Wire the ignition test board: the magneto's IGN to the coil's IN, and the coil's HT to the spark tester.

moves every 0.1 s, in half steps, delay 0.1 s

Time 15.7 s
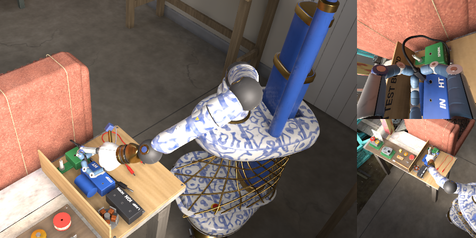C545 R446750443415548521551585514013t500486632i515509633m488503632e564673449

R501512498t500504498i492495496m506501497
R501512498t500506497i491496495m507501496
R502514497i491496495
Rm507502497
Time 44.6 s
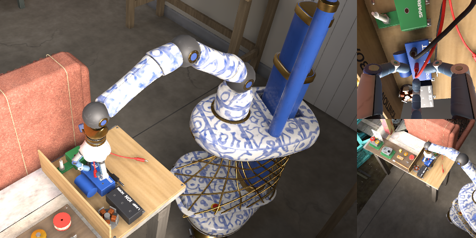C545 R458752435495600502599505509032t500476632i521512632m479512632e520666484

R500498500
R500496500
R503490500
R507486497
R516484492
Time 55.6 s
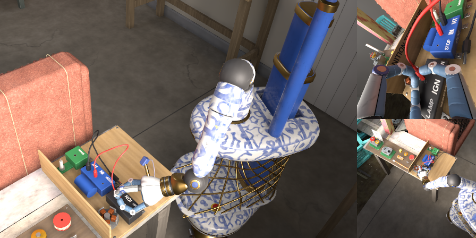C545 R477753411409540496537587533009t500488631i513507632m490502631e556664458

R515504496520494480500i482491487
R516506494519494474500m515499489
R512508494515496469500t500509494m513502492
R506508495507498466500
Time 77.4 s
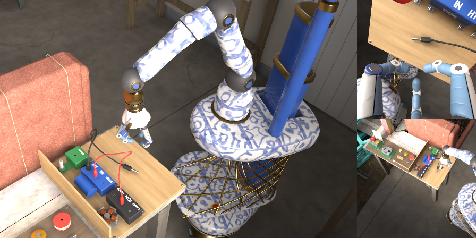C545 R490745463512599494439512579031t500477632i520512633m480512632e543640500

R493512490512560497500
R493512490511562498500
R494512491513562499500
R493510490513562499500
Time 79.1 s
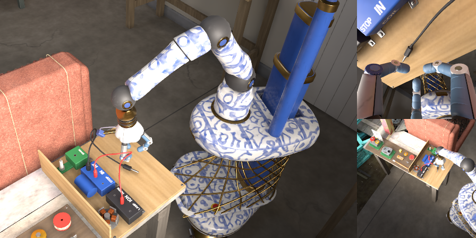C545 R486755457514599503534493594031t500477632i520512633m480512632e540648485

R481554482
R488542486500498500500
R493534493
R497528498
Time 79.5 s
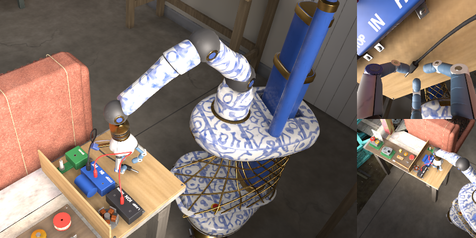C545 R482765453515599503533492594031t500477632i520512633m480512632e533656480

R500518500
R500510500
R500504500
hold
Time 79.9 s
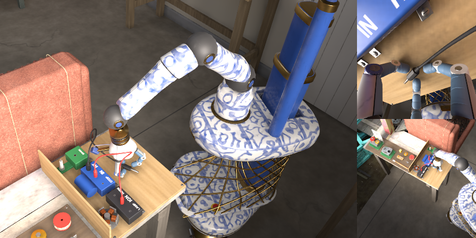C545 R482769453515599503533492594030t500477632i520512632m480512632e531658478

hold
Rt500506500i496497500m504498500
hold
Rm504497500
Rt500503500i496498500m504497500
Rt500498500i496498500m499500500
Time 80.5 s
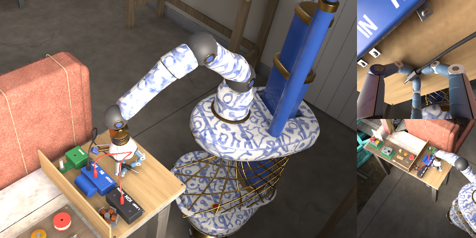C545 R482769453515599503533492594022t500482632i517509632m483510632e531658478

Ri496498500m499500500
Rt500500499i499499499m502498499
Rt500504498i497498497m506497497
Ri497498497m506496497
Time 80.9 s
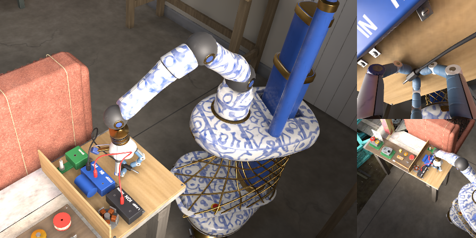C545 R482769453515599503533492594020t500481632i513508632m483510633e531658478

Rt500503499i498499498m503498498
R500498500t500503499i498498499m502498499
R500492500
R499482504498498503500t500504498m502497499
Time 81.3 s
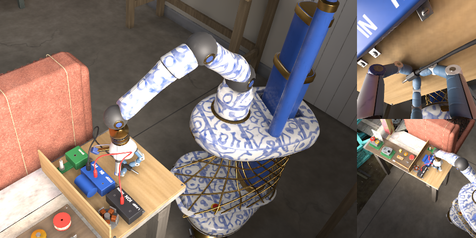C545 R482769453515599503533492594016t500482632i512507631m487508631e531658478

R497468508495494507500
R495452511493488513500
R492440514492482519500
R490438517491478523500
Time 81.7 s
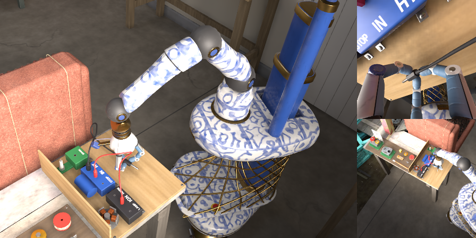C545 R481762454510600500529497596015t500482632i512507631m487508632e535653482

R484440518491478526500
R481442516493476527500
R480446515495476528500
R478450514495476528500
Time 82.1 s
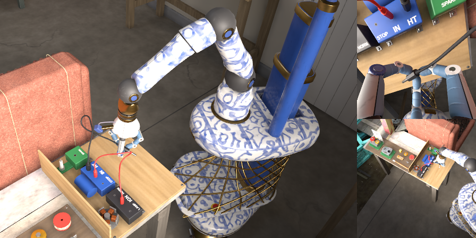C545 R478749458491599494512507599015t500482632i512507631m487508632e544643491

R476450513495476528500
R476454513495478528500
R472462512496478529500
R463470510498478530500
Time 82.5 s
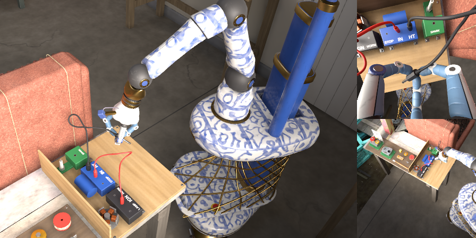C545 R472739460472595486492512599015t500482632i512507631m487508632e552637499

R457478509500480532500
R455484507502480531500
R454488506502480531500t500505497i499497499
R451490507501480533500
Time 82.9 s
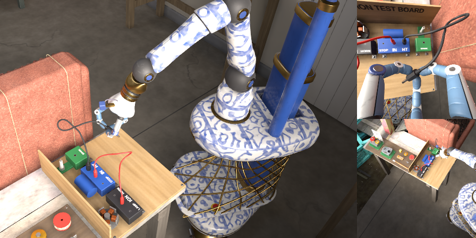C545 R463733462454586480473508596015t500482632i512507631m487508632e554635503

R451490507501480533500
R450496501502480531500i498497499
R444504492504482532500m503496498
R438516480504484532500t500506497i497496498m504496497
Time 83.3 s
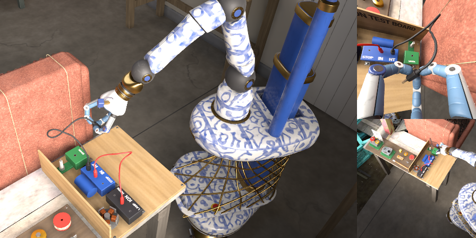C545 R451731463438574473458498591015t500483632i512507631m487508632e549636505

R433528467506484533500
R436538462505486531500
R445542463505488528500
R461540472502492521500t500506498i495497497m506495497
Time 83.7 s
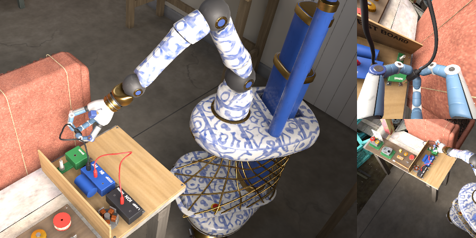C545 R437736457426559468450483585014t500483632i512507631m487508631e538643499

R478540482502494514500
R490532490501496508500
R496522495501498506500t500505497m504496497
R498512496i498497498m503497497
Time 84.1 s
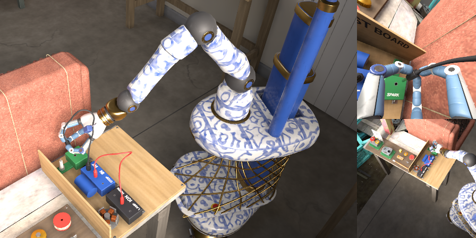C545 R431744452421551466448476582013t500483633i511508631m488508632e530651493

Rt500504498
R500502500
hold
hold
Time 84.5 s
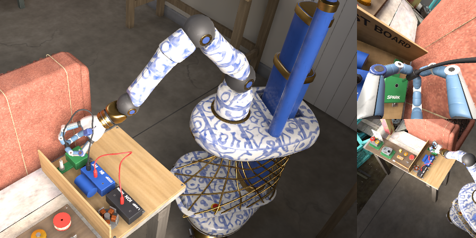C545 R431746452421550466448475582013t500483633i511508631m488508631e529652491

hold
R505500503496500499500
R509504504494500498500
R511508508492500497500
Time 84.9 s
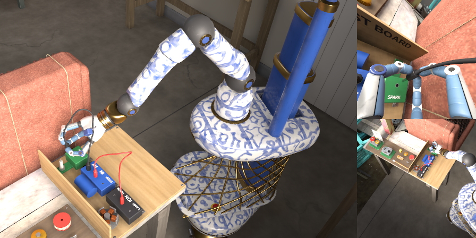C545 R431746452421550465448476582013t500483633i511508631m488508631e529652492

R513508507493500495500
R508508506495500497500
R505510503497500498500
R502510501
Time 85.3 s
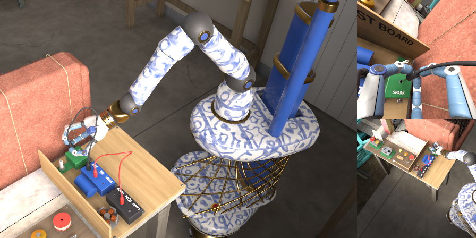C545 R433747453422550463448481583013t500483633i511508631m488508631e528651495

R502508501
R500508500
R500506500t500505497m502497498
hold
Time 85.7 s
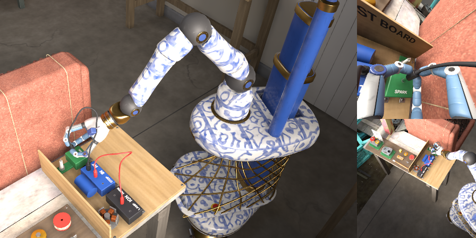C545 R434750453422551462448482583013t500483633i511507631m489508631e527652494

hold
hold
R503500502495500507500t500506496i496496497m504495497e499504492
R505502506491500513500m505495497
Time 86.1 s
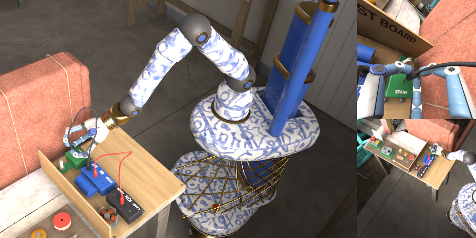C545 R434750453422550462448482583014t500483633i511508631m488508631e526653494

R508506506487500515500i495496497
R507506507486500517500
R505506503489500512500
R502506501t500507496m505495496
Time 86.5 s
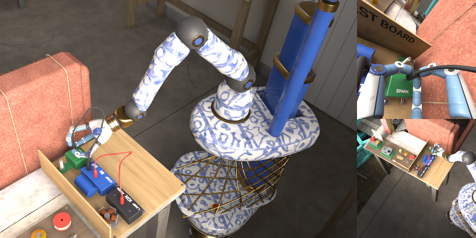C545 R435750455417538459450484585013t500483632i510507631m489508631e524655493

R502506501
Ri494495496m505494496
Rt500508495i493494495m506493495
Rt500509495m507493495
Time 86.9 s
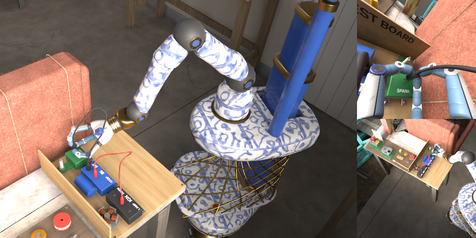C545 R435751455417535458450485585012t500483632i510507631m489508631e523657493

R500504500501500498500t500507496i494496496m505495496
R500502500507500490500t500502499i498499499m502498499
R498500499511500481500t500499500i501500500m499500500
R500500497514500473500t500498500i501500500m498500500
R500498500515500469500t500498500i502501500m498501500
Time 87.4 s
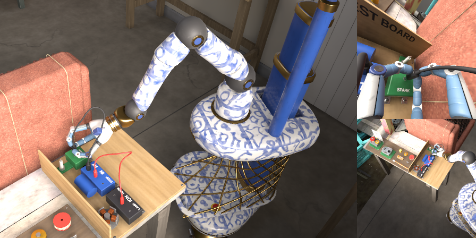C545 R435751455419543459449485585014t500482633i511508631m489509632e524655494

R500494500516500467500t500498500i502501500m497501500
R500492500516500467500t500496499i505503500m494503500
R503490500516500467500t500497500i506503501m495502501
R503490500516500467500t500499500i505502501m496501501
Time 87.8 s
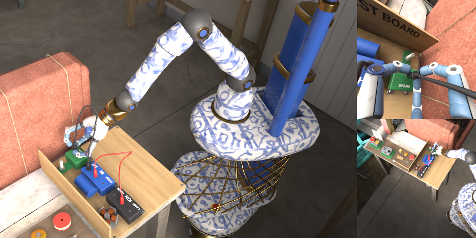C545 R436751455432565466446487583020t500479633i513509631m486510632e527650498

R502492501517500466500
R500492500517500466500i502500501m498500500
R501492498516500467500
R504492498516500467500m499500500
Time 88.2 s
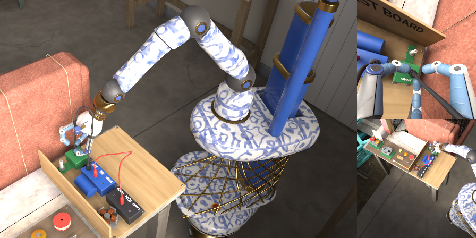C545 R436750455451583475443491582027t500478633i518511632m482511632e525651502

R503494500518500468500
R501494498518500468500
R501494498516500467500
R503494500516500467500
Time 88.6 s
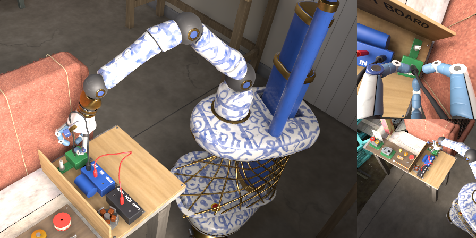C545 R437748455472595486441494581028t500478633i519511632m481511632e520657499

R503494500515500469500
R503496500513500475500
R502498501508500486500
hold
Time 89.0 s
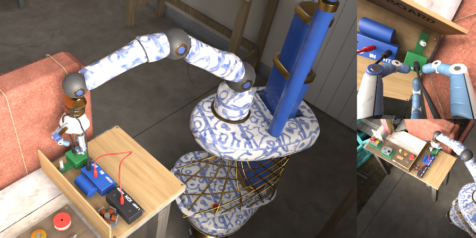C545 R438747455494600497441499581028t500478633i519511632m481511632e512668494

hold
hold
R495500497t500503500i498499500m502499500
R492500494t500505500i496498500m504498500
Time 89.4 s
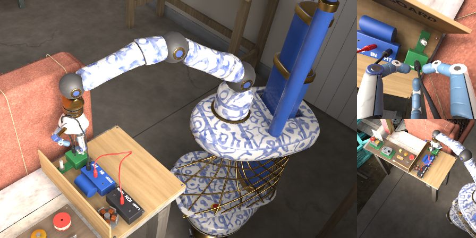C545 R438747455495600498441499581028t500478633i519511632m481511632e511670494

Rt500505500
Rt500504500i496497500m504497500
R500498500t500504500i496497500m504497500
Rt500504500i496497500m504497500
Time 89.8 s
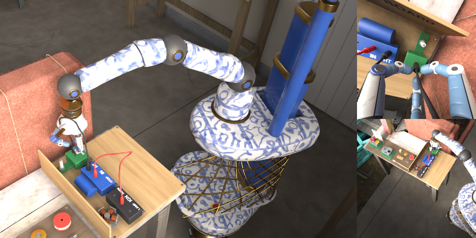C545 R437747454496600498441499581018t500483633i515509633m485509632e511671493

Rt500504500i496498500m504498500
Rt500504500i496498500m504498500
Rt500504500i496498500m504498500
R500500500t500505500i495498500m504498500
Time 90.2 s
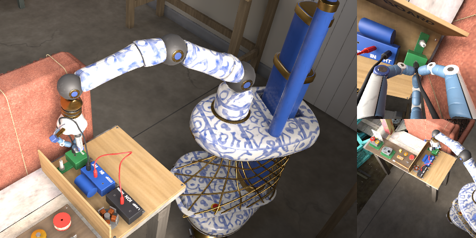C545 R437747454495600498441499581008t500488633i510506633m490506632e511672493

R500504500t500499500i500500499m504498500
R502510501t500499499i501500499m504497500
R502516501t500506496i493495495m506496495
R502520501t500516489i481489484m517490483
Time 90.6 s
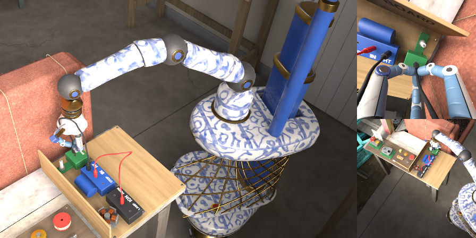C545 R437748454495600498441499581004t500489633i510506633m493504633e511671493

R502526501t500523481i472484470m525486471
R500530503t500525478i470482465m527484466
R500528500
R500532500
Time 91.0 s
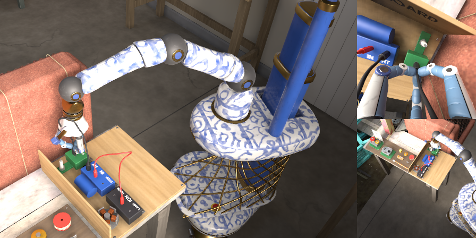C545 R438750455495600497441499581003t500491632i509507632m493505632e511671493

R500530500
R500526500
hold
hold
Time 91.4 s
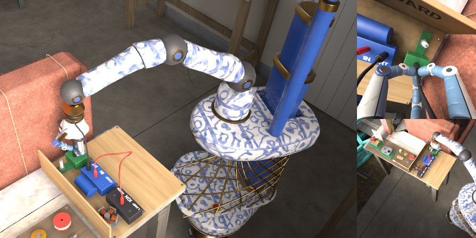C545 R438753455495600497441499581003t500491633i509507632m493505632e510672493

R500510500
R500500500e497504505
R500496500
R500494500
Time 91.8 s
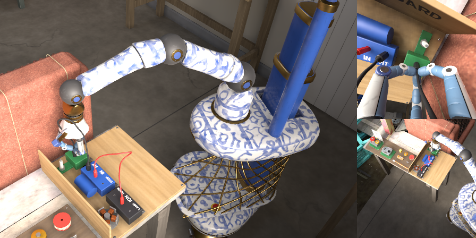C545 R438753455495600497441499581003t500491633i509507633m493505632e510672494

Rt500522480i473482469m525485471
Rt500520483i476484474m522487477
hold
hold
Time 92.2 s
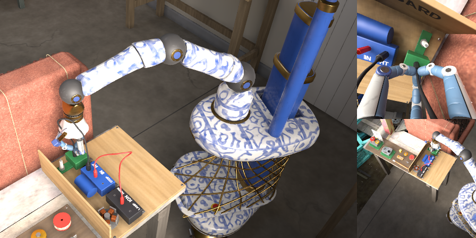C545 R438753455495600498441499581002t500491634i508507634m494504632e510672494

hold
hold
Rt500522480i473483470m524485473
Rt500524477i471482466m526484469
Rt500526474i470481461m528483464
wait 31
Rt500525475i470481462m528484466
Ri470481463
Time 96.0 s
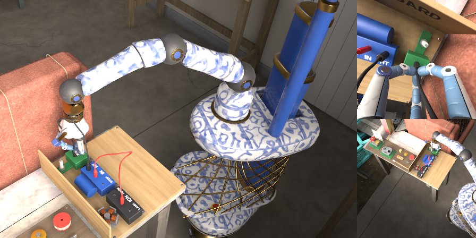C545 R438752455495600497441499581002t500491634i508507634m494504632e510672494

Rt500523479i472482468m525485471
Rt500522479i473483469m524485472
Rt500512487i483488481m515491484
R500498500t500496496i501499494m497501496
Rt500485498i512505498m486508500
Rt500484500i514507500m484510502
hold
Rt500497500i505503501m495503501
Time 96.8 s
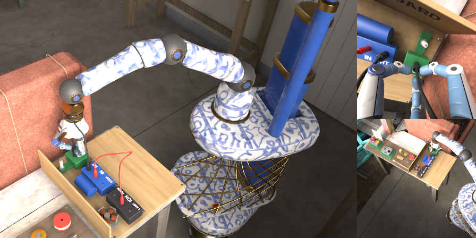C545 R438752455495600497441499581023t500479632i517510631m484509632e510672494

R500500500
Rt500501500
Ri499500500
hold
R500498500
R502494501
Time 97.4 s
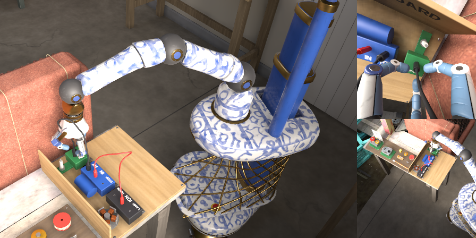C545 R438752455495600498441499581033t500476633i521513633m479513633e510672494

R504486505
R509480511
R519480521
R530484531
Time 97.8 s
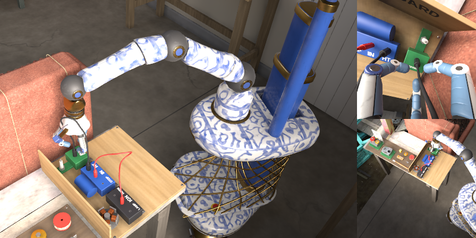C545 R439749457495600497441499581033t500476633i521512633m479513633e511669495

R539492542
R549498552
R554500558
R559502565
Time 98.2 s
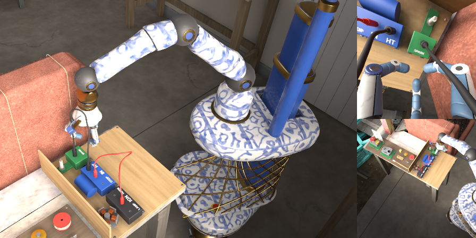C545 R449748466495600497441499580033t500476633i521512633m479513633e518658501

R559506565
R556506560
R542504545
R528502530
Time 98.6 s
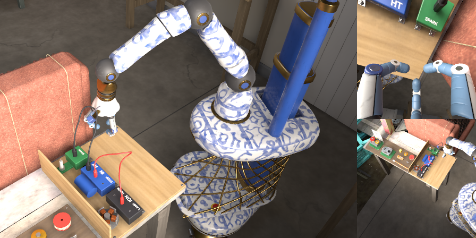C545 R461749480495600497441499580033t500476633i521512633m479513633e528647509

R512500514
hold
hold
hold
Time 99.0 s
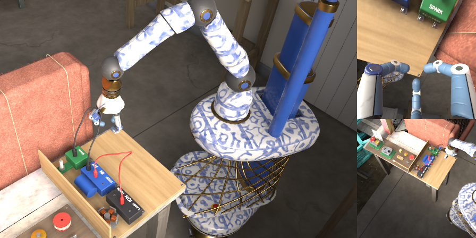C545 R464749482495600498441499581033t500476633i521512633m479513633e530645511

R502500504504500498500
R505500506509500494500
R509500511517500490500
R514500515523500485500
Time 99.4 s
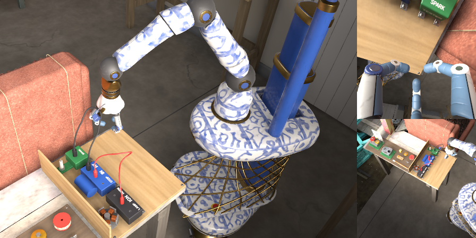C545 R465749483498600502441497580033t500476633i521512633m479513633e530645510

R514500518527500483500
R516500519528500481500
R517498517530500482500
R517498517530500482500
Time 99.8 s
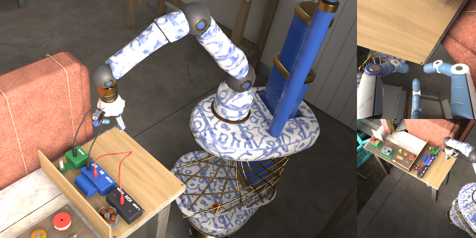C545 R468749488511597522440489579033t500476633i521512633m479513633e526649505

R517498517531500480500e475530477
R519498518528500481500e476530478
R525502523523500485500
R535502527521500488500
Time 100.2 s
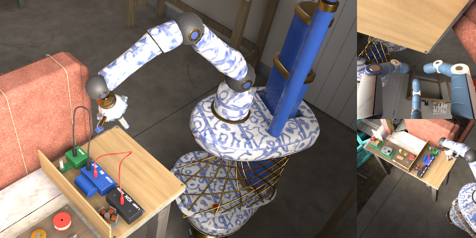C545 R473749492524588541438481576033t500476633i521512633m479513633e522655499

R541504532514500490500
R544504531509500494500
R536502528
R524502517501500498500
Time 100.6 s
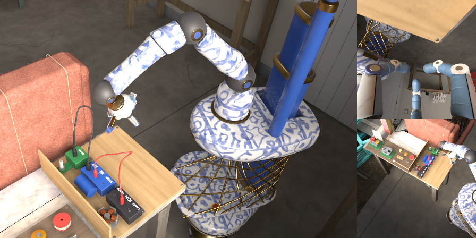C545 R482749499529582550436478574033t500476633i521512633m479512633e523654498

R511500508501500498500
R503500502
hold
hold
R501496498496500502500t500497500i503501500m498501500
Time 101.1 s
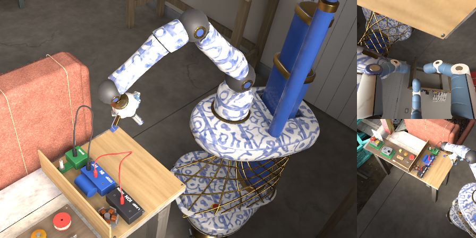C545 R484749501529581550436478574033t500476633i521512633m479512633e525652499

R503490495493498507500t500492501i508504501m493504501
R504482491486498512500t500489505i512507507m488507507
R507478487480496518500t500484513i515508514m485508514
R508474486476496520500t500487512i511506512m488506512
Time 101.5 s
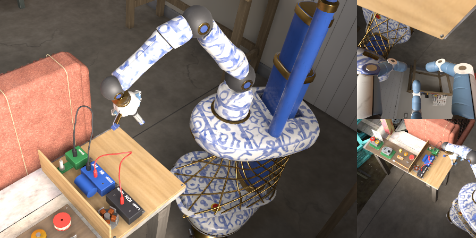C545 R484748500525585546437478574047t500468634i528516635m473516635e529648501

R509472484473496520500m494503506
R507472483472496522500
R507472483474496523500
R509472484474496523500
